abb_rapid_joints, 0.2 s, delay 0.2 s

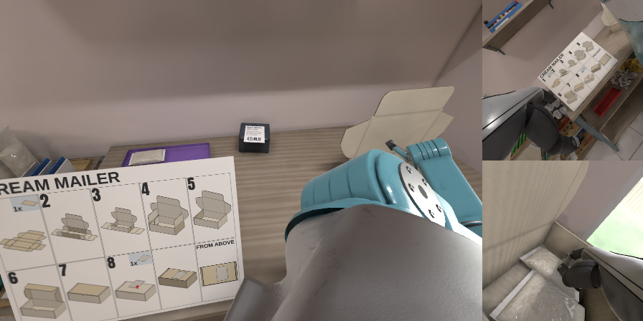R joints -44 15 88 96 23 -77 73, -131 -724 14, 8 -16 -98, -76 -64 4, 0, tips 33 78 94, 28 107 122, 5 40 64. L joints 41 68 0 133 105 -82 -9, 379 242 235, 6 -12 -99, -46 88 -14, 49, tips 15 -15 124, 21 -79 125, 4 -79 126. Torso joints 233. Base. Head -62 40. Camera 139 -75 497, 36 -68 -64, -88 -47 0
T_ROB_R: MoveAbsJ [-43.7,14.8,87.7,96.3,23.1,-77.3,72.7], vmax, fine, tool0;
T_ROB_R: g_MoveTo 0.0;
T_ROB_R: Set_thumb [33.1,78.1,94.0];
T_ROB_R: Set_index [27.8,107.2,122.4];
T_ROB_R: Set_middle [5.4,40.0,63.9];
T_ROB_L: MoveAbsJ [41.2,68.2,-0.3,132.6,105.4,-81.5,-9.0], vmax, fine, tool0;
T_ROB_L: g_MoveTo 49.4;
T_ROB_L: Set_thumb [15.3,-14.8,124.1];
T_ROB_L: Set_index [21.0,-79.1,125.5];
T_ROB_L: Set_middle [4.4,-79.3,125.6];
Set_torso [233.4];
Set_base [0.0,0.0,0.0];
Set_head [-62.0,40.1];

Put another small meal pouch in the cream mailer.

T_ROB_R: MoveAbsJ [-43.1,13.8,86.9,99.0,22.2,-78.7,73.9], vmax, fine, tool0;
T_ROB_R: Set_thumb [32.1,78.3,94.8];
T_ROB_R: Set_index [28.8,107.7,122.4];
T_ROB_R: Set_middle [5.3,40.0,63.8];
T_ROB_L: g_MoveTo 49.3;
T_ROB_L: Set_thumb [15.3,-15.2,124.1];
T_ROB_L: Set_index [21.1,-78.7,125.4];
T_ROB_L: Set_middle [4.4,-78.9,125.5];
